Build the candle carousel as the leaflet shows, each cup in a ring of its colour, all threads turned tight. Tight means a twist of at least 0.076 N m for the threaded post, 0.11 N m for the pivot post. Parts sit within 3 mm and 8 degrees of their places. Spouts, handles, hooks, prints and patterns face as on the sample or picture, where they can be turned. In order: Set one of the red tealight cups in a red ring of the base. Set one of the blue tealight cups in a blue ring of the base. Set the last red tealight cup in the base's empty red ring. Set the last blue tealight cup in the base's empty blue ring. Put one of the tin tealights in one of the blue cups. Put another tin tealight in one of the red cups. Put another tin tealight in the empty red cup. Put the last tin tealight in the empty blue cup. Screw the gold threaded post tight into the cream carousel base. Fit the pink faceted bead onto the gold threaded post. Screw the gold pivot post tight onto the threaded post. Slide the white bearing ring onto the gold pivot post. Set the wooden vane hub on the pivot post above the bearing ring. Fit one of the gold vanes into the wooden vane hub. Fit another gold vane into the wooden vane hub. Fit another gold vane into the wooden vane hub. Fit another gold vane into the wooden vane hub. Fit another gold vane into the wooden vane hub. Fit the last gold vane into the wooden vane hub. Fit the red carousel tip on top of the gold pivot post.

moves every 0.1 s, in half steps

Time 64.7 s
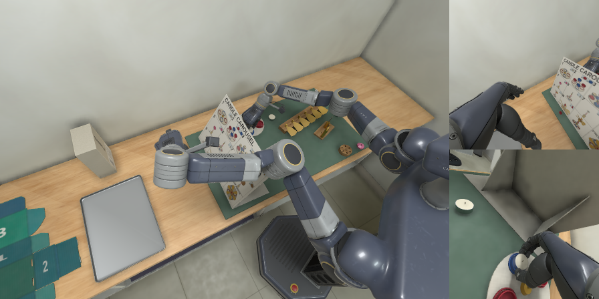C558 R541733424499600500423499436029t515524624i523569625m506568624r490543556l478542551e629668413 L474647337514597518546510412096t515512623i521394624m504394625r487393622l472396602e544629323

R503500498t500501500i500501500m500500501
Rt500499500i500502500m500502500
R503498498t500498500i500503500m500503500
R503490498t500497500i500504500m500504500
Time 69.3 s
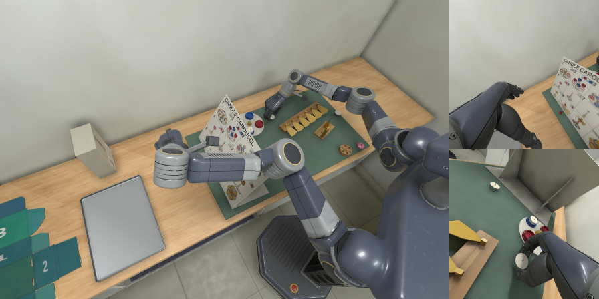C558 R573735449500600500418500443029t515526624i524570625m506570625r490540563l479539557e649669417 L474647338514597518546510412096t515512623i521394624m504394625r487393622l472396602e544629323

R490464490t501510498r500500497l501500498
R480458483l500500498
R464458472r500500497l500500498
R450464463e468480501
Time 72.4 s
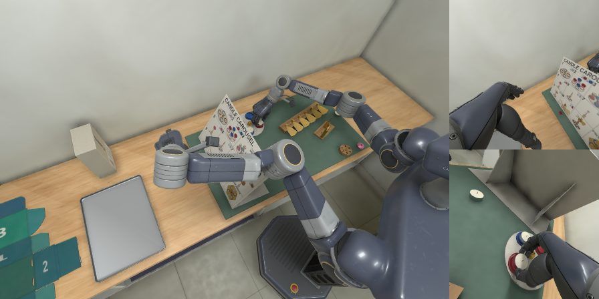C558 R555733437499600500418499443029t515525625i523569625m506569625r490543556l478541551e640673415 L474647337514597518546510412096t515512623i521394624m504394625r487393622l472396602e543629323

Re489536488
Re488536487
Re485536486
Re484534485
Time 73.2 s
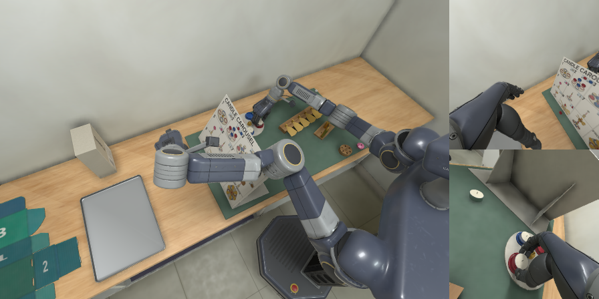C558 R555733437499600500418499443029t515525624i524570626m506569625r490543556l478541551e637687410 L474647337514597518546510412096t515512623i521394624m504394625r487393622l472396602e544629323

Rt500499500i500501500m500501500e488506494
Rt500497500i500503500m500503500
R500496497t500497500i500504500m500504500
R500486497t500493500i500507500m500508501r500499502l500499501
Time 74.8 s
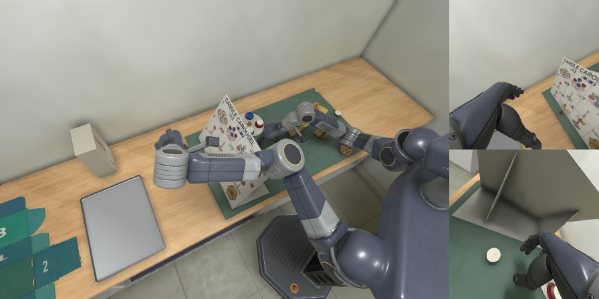C558 R561723392500600501401500490048t515515625i524578626m506579625r490540566l478539560e654708397 L474647337514597518546510412096t515512623i521394624m504394625r487393622l472396602e543629323

R511508422500522500500
R508514441497516500500
R506516461497510500500e502514483
R504514479
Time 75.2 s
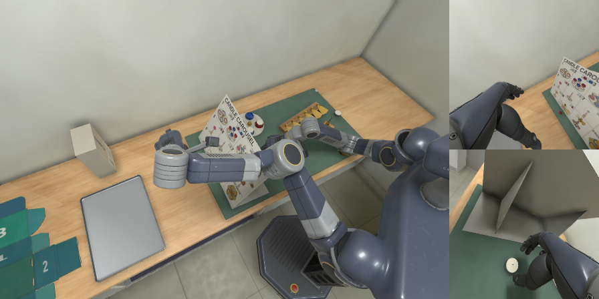C558 R563726380500600500400500501048t515515625i524578626m506579625r490540566l478539560e655714391 L474648337514597518546510412096t515512623i521394624m504394625r487393622l472396602e543629323

R504510492
hold
hold
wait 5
R501500502
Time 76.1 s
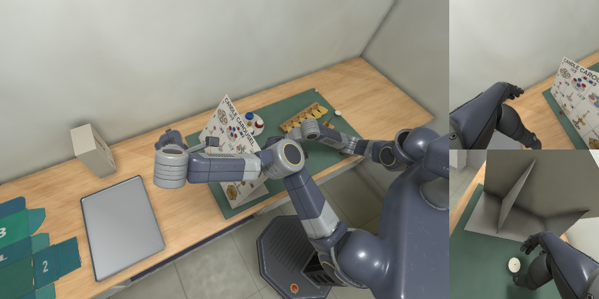C558 R563727380500600500400500500048t515515625i524578626m506579625r490540566l478539560e656714390 L474648337514597518546510412096t515512623i521394624m504394625r487393622l472396602e543629323

hold
R502500499
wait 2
R502514499
R503528498
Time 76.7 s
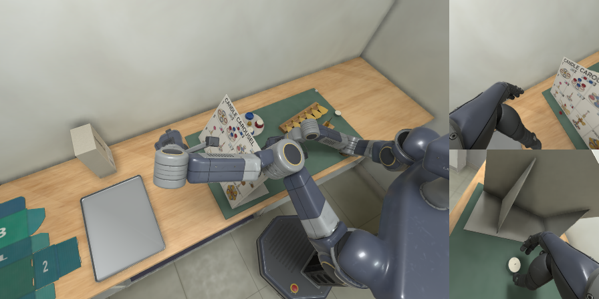C558 R563729380500600500400500500048t515515625i524578626m506579625r490540566l478539560e656715389 L474648337514597518546510412096t515512623i521394624m504394625r487393622l472396602e543629323

R503532498503500500500
R502528499
R500520497
R502512499
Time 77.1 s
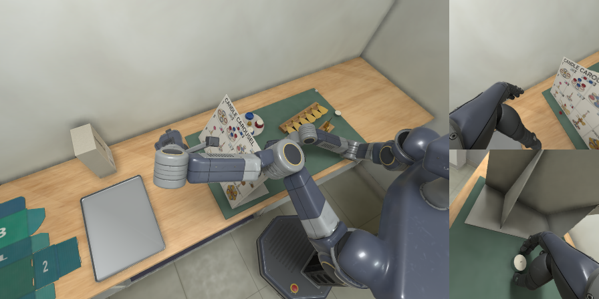C558 R563735380500600501400500500048t515515625i524578626m506579625r490540566l478539560e658718385 L474647337514597518546510412096t515512623i521394624m504394625r487393622l472396602e543629323

R502506499
hold
hold
R502500499t500505500i500495500m500496500
R502502499t500513500i500487500m500488500
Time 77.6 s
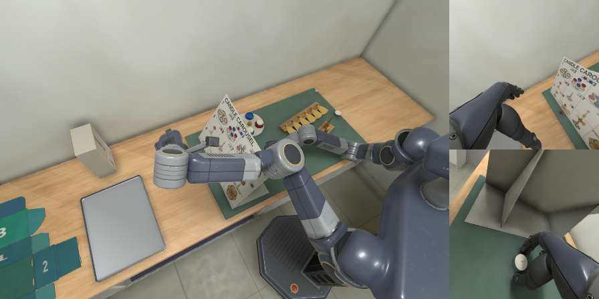C558 R563736380500600501400500500046t515516625i524577626m506578625r490540566l478539560e659718385 L474648337514597518546510412096t515512623i521394624m504394625r487393622l472396602e543629323

Rm500488500
Rt500505499i500497499m500498499
Rt501508498i499496499m500498499r500500498l501500498
R502498499t501512497i499494498m500496498r500500497
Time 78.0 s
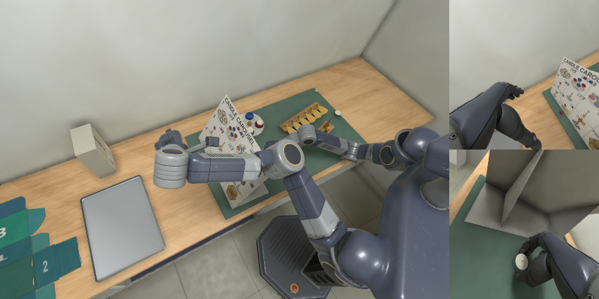C558 R563736380500600501400500500031t515523625i524570626m506570625r490540566l478539560e659718384 L474648337514597518546510412096t515512623i521394624m504394625r487393622l472396602e543629323

R502488499l501500497
R500476503i499492498m500494498r500500497
R490464517t501511498r500500497l501500497
R479458536r500500497
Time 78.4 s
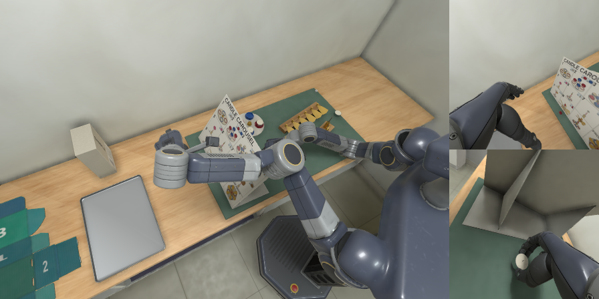C558 R562731382500600501400500501029t515525624i524569625m507569625r490540562l479539556e657716388 L474647337514597518546510412096t515512623i521394624m504394625r487393622l472396602e543629323

R468460557r500500497l500500498
R458466574m499496499r500500497l500500498e462452553
R452474583e462450549
R449482588r500501498l500501498e459452538
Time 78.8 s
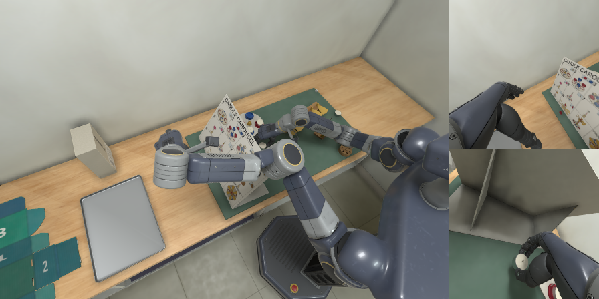C558 R553724397500600501400500500029t515525624i524569625m506569625r490540559l479539553e649706399 L474648337514597518546510412096t515512623i521394624m504394625r487393622l472396602e543629323

R447486590e456454531
R447492590e454456525
R448496591r499501499l500501499e450456520
R448500591e444454515
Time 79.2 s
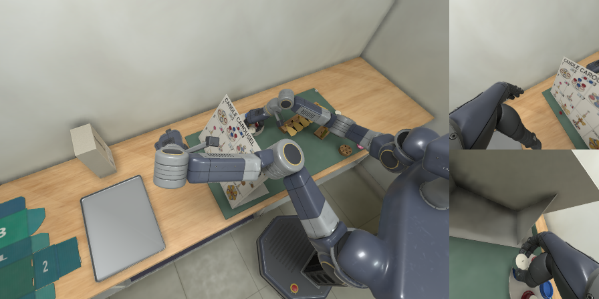C558 R541722417500600500400500500029t514525624i524569625m506569625r490541557l479540552e639696405 L474648337514597518546510412096t515512623i521394624m504394625r487393622l472396602e544629323

R450504587e442454509
R456510578r500501499l500501499e442456503
R467516560
R478522541
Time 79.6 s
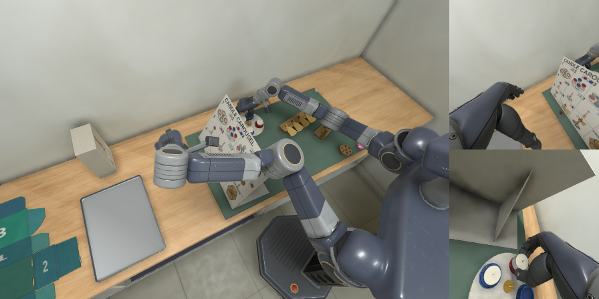C558 R531724434500600500400500500029t514525624i524569625m506569625r490542556l478542551e627686406 L474648337514597518546510412096t515512623i521394624m504394625r487393622l472396602e544629323

R490520523
R498516507
R500508500
R502502499500502500500
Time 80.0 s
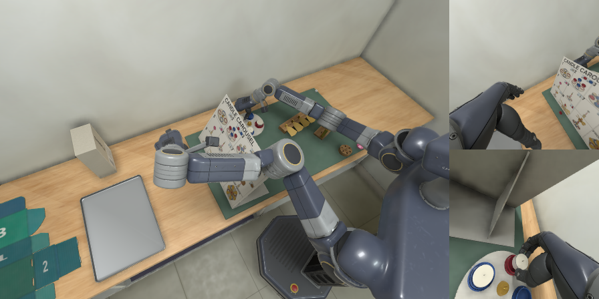C558 R529728438500600500400500500029t514525624i524569625m506569625r490542556l478542551e624685405 L474647337514597518546510412096t515512623i521394624m504394625r487393622l472396602e544629323

hold
hold
hold
R505504496
R505510494
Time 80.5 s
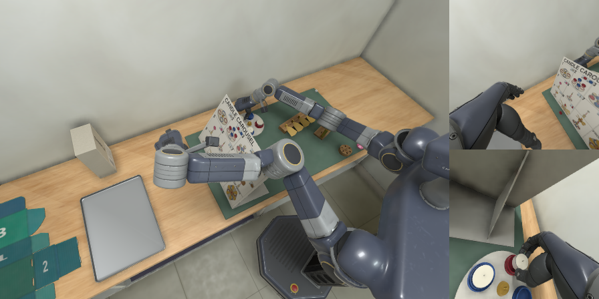C558 R529728438500600500400500501029t514525624i524569625m506569625r490542556l478542551e624686405 L474647337514597518546510412096t515512623i521394624m504394625r487393622l472396602e544629323

R504512495
R503512498
R502512499
R502512499
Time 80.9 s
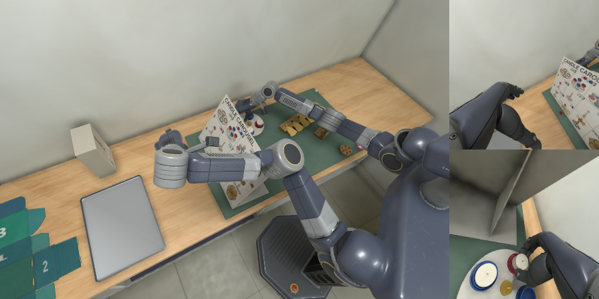C558 R529731437500600500400500501029t514525624i524569625m506569625r490542556l478542551e624687404 L474647337514597518546510412096t515512623i521394624m504394625r487393622l472396602e544629323

R502510499
R503508498
R502504496
hold
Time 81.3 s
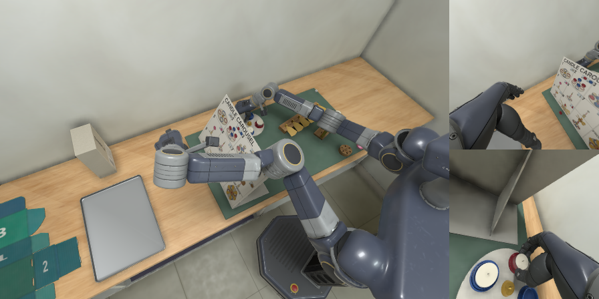C558 R529733437500600500400500501029t514525624i524569625m506568624r490542556l478542551e624688404 L474647337514597518546510412096t515512623i521394624m504394625r487393622l472396602e544629323

hold
Rt501509498i499495499m500497499r500501500
R503500498t500503500i500498500m500499500r500501500
R503498498t500499500i500501500m500501500r500499500
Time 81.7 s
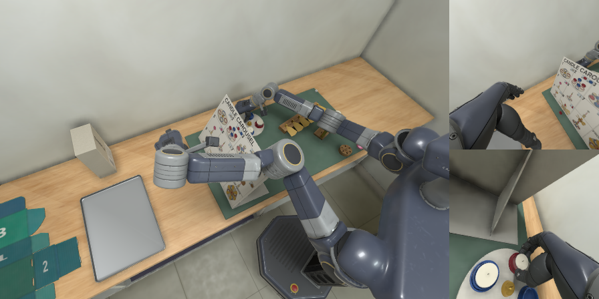C558 R529733437500600500400500501030t514524625i524569626m506569624r490543556l478542551e624688404 L474648337514597518546510412096t515512623i521394624m504394625r487393622l472396602e544629323

Rt500498500i500502500m500502500r500499500
R503490498t500497500i500504500m500504500
R506478498t500496500i500504500m500505501
R517468502t500492500i500508500m500509501r500499504l500498504
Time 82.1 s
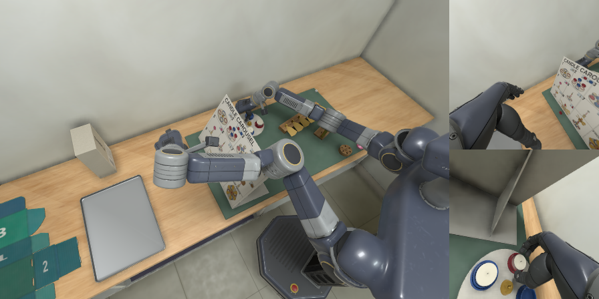C558 R530730437500600500400500501038t514520625i524573626m506573625r490542556l478542551e624688404 L474648337514597518546510412096t515512623i521394624m504394625r487393622l472396602e544629323

R534464505500498500500t501494500i500506500m500506501l500499503
R556466508r500499507l501498506
R577474510500498500500l501499502
R592482513r500500504l500500502e570518513
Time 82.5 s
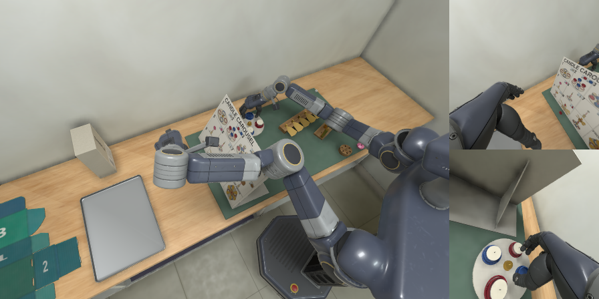C558 R543724440500600501400500500048t515515625i524578626m506578625r490541563l479539556e634690407 L474647337514597518546510412096t515512623i521394624m504394625r487393622l472396602e544629323

R598484514500496500500m501500500r500500502l500500502e573516510
R601488514r500500502
R599492516499496498500
R599492516499496498500r500500501l500500502
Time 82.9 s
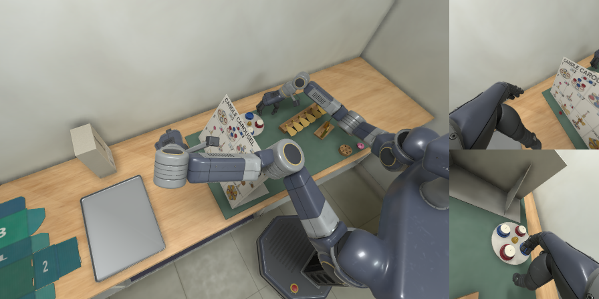C558 R565722443500600501400500497048t515515625i524578626m507578625r490541565l478539558e651695408 L474647337514597518546510412096t515512623i521394624m504394625r487393622l472396602e544629323

R601494514499496498500
R601496514499496498500
R601496514500494500500e559506488
R599496516500494500500
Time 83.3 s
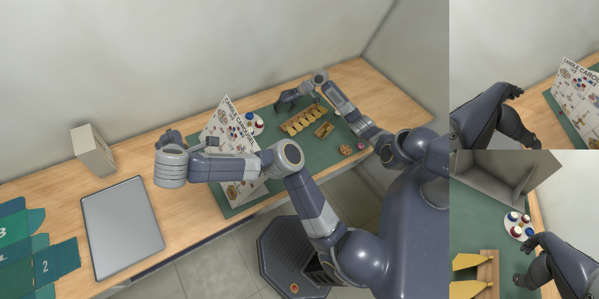C558 R588721447500600501400500494048t515515625i524578626m507578625r490541566l478540559e665698404 L474647337514597518546510412096t515512623i521394624m504394625r487393622l472396602e543629323

R599498516499496498500
R599498516499496498500
R601498514500496500500
R601500514500496500500
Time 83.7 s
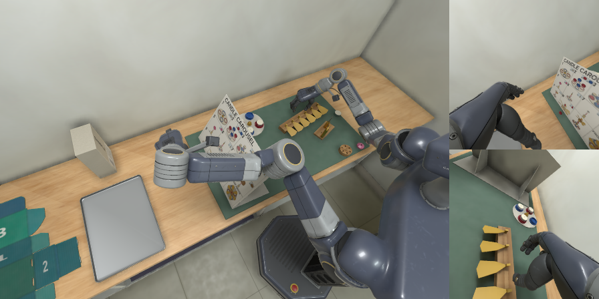C558 R610721451500600501400500491048t515515625i524578626m507578625r490541566l478540559e676700400 L474647338514597518546510412096t515512623i521394624m504394625r487393622l472396602e543629323

R601500514499494498500
R599500516e541488492
R598500514499496498500
R601502514500496500500
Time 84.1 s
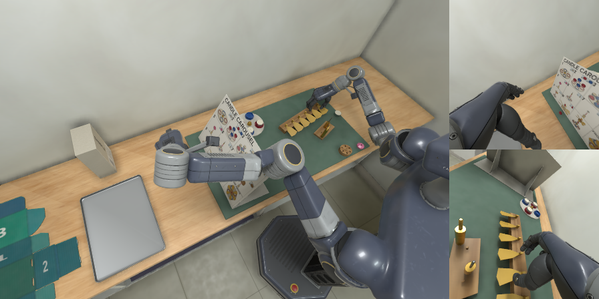C558 R632721454500600500401500487048t515515625i524578626m507578625r490541566l478540559e685699397 L474647338514597518546510412096t515512623i521394624m504394625r487393622l472396602e543629323

R599502516500496500500
R598504514
R598504514502496499500
R595508514
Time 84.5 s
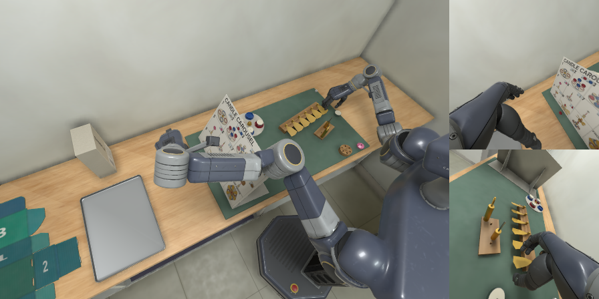C558 R654723458499600501401500484048t515515625i524578626m507578625r490541566l478540559e692696395 L474647338514597518546510412096t515512623i521394624m504394625r487393622l472396602e543629323

R587510512499498498500e526472501
R569512508499498498500
R549512506
R530512503
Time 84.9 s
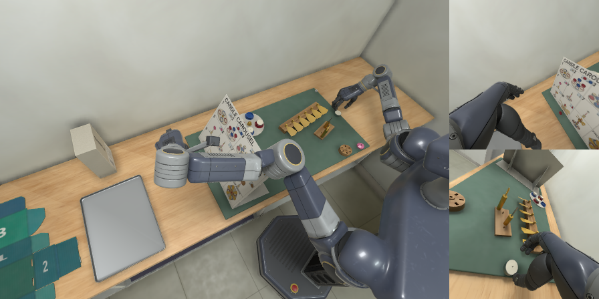C558 R668726460500600500401500483048t515515625i524578626m507578625r490541566l478540559e696691395 L475647338514597518546510412096t515512623i521394624m504394625r487393622l472396602e543629323

R514508499
R504504499
hold
hold
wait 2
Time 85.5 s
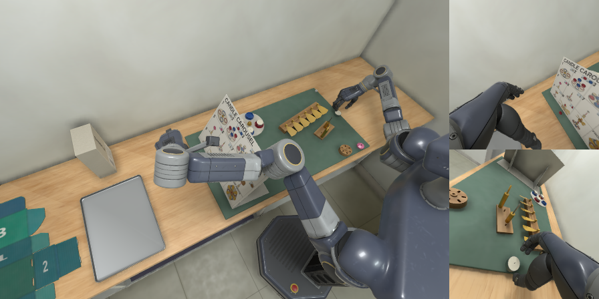C558 R669727461500600500401500483048t515515625i524578626m507578625r490541566l478540559e696691395 L474647338514597518546510412096t515512623i521394624m504394625r487393622l472396602e543629323

hold
R499498496
hold
R499498496
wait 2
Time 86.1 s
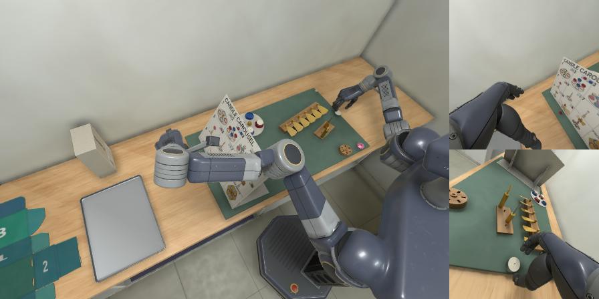C558 R669727460500600500401500483048t515515625i524578626m507578625r490541566l478540559e696692395 L474647338514597518546510412096t515512623i521394624m504394625r487393622l472396602e543629323

R499512496
R499526496
R499532496
R499530496
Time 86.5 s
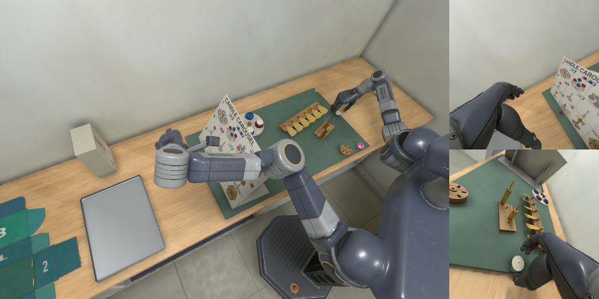C558 R669733460500600500401500483048t515515625i524578626m507578625r490541566l478540559e696694394 L474647338514597518546510412096t515512623i521394624m504394625r487393622l472396602e543629323

R500522497
R500512497
hold
R500500497
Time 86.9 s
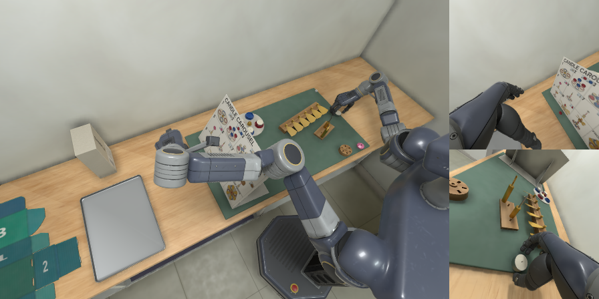C558 R669736460500600500401500483048t515515625i524578626m507578625r490541566l478540559e695695393 L474647338514597518546510412096t515512623i521394624m504394625r487393622l472396602e543629323

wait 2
Rt500505500i500495500m500495500
R500500497t500513500i500488500m500488500
Rt500509500i500491500m500491500
Rt500506499i500497499m500497499l501500500
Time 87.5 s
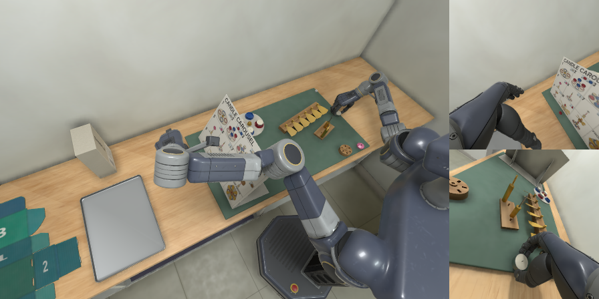C558 R669736460500600500401500483031t515523625i524570626m507570626r490541566l478540559e695695393 L474647338514597518546510412096t515512623i521394624m504394625r487393622l472396602e543629323

Rt501509498i499496499m499497499r500500497l501500498
Rt501512497i499495499m499495498
R499488498r500500497l501500497
R496474498i499493499m500494499r500500497
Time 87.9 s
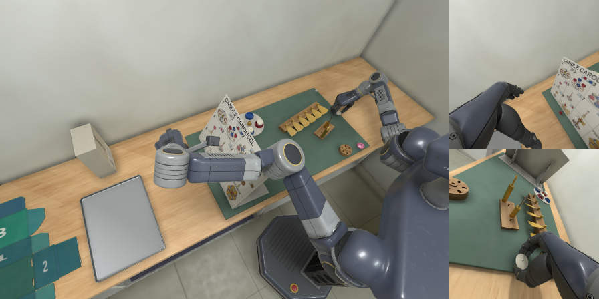C558 R669735460500600500401500483029t515525624i524570625m506569625r490540563l479540557e695695394 L474647338514597518546510412096t515512623i521394624m504394625r487393622l472396602e543629323

R484456495t500510498l500500498
R468446494m500494498r500500497l500500498
R447444492501502502500r500500497l500500498
R427448492e487498510
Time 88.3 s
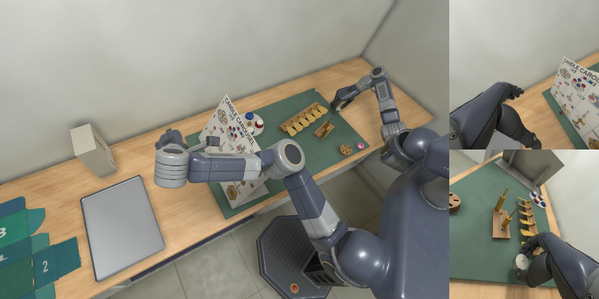C558 R662725459500600500401500484029t515525624i523569626m506569625r490540560l479540554e694694395 L474647338514597518546510412096t515512623i521394624m504394625r487393622l472396602e543629323

R413460490500502500500r500501497l500501498e482498513
R407470490500504500500
R403478488500504500500
R402482489500504500500r499501499l500501498
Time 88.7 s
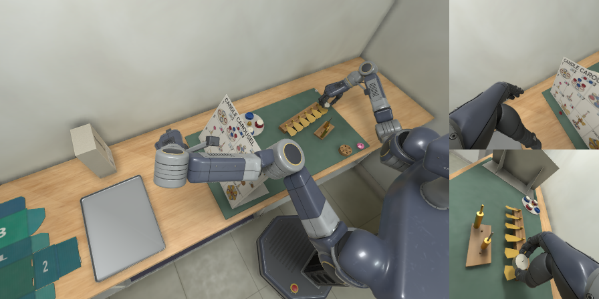C558 R642718458500600500401500486029t515525624i523569626m506568625r491541557l479541552e689694398 L474647338514597518546510412096t515512623i521394624m504394625r487393622l472396602e543629323

R400486487500504500500
R400490490501506502500
R400492490r500502499
R402494489501504502500e458496521
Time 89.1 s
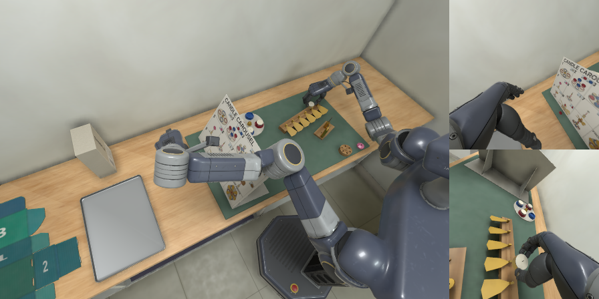C558 R619716456500600500401500490029t515525624i523569626m506568625r490542556l478541551e680696402 L474647338514597518546510412096t515512623i521394624m504394625r487393622l472396602e543629323

R402496489500506500500e458492521
R402496489
R400500487501504502500
R400502487501506502500
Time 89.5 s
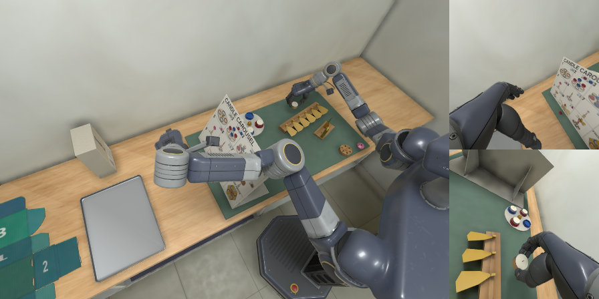C558 R597716454500600500400500493029t515525624i523569626m506568625r490543556l478541551e670694406 L474647338514597518546510412096t515512623i521394624m504394625r487393622l472396602e544629323

R402502489
R400504490501504502500
R402506489501504502500
R402508489500504500500e437478512
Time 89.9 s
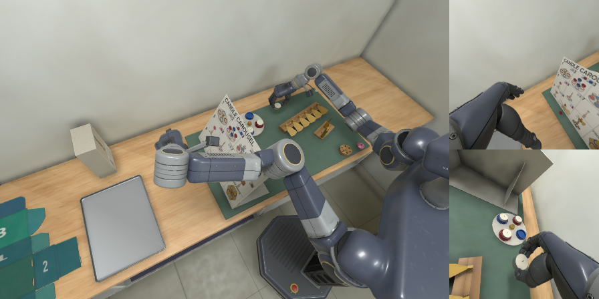C558 R575717452500600500400500496029t515525624i523569626m506568625r490543556l478541551e656692410 L474647338514597518546510412096t515512623i521394624m504394625r487393622l472396602e544629323

R403512490500504500500
R404514489501504502500
R410518490
R418522491501502502500
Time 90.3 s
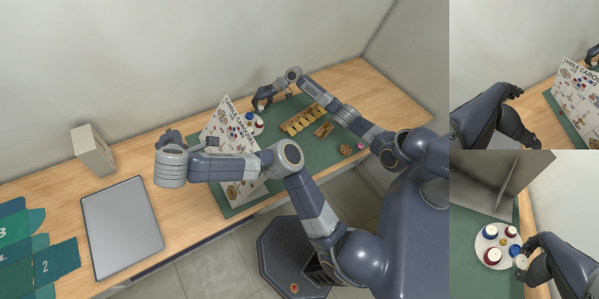C558 R553721450500600500400500499029t515525624i523569626m506568625r490543556l478541551e640687411 L474647338514597518546510412096t515512623i521394624m504394625r487393622l472396602e544629323

R437526492
R458528494501502502500
R480522497
R496514498
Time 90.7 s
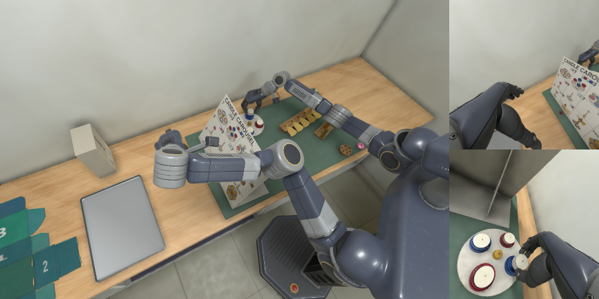C558 R542727450500600500400500500029t515525624i523569626m506568625r490543556l478541551e631686409 L474648337514597518546510412096t515512623i521394624m504394625r487393622l472396602e544629323

R500506497
hold
hold
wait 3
R503500498
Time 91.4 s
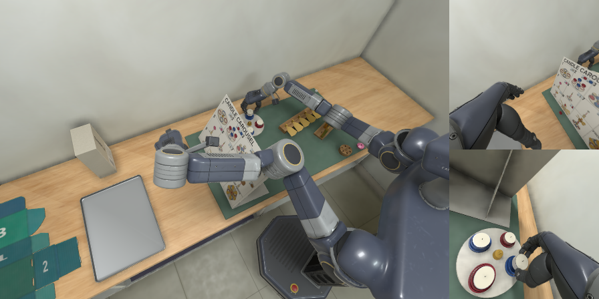C558 R542728450499600500400499500029t515525624i523569626m506568625r490543556l478541551e631686408 L474647337514597518546510412096t515512623i521394624m504394625r487393622l472396602e544629323

hold
R504498499
hold
Rt499511497m500496499
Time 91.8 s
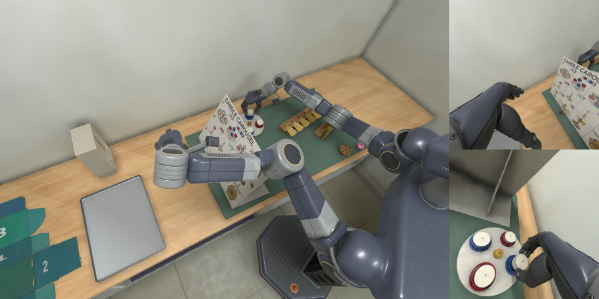C558 R543728450499600500400499500029t515525624i523569626m506568625r490543556l478541551e632686408 L474647337514597518546510412096t515512623i521394624m504394625r487393622l472396602e544629323

hold
R500498497
hold
Rt502510498m500495498
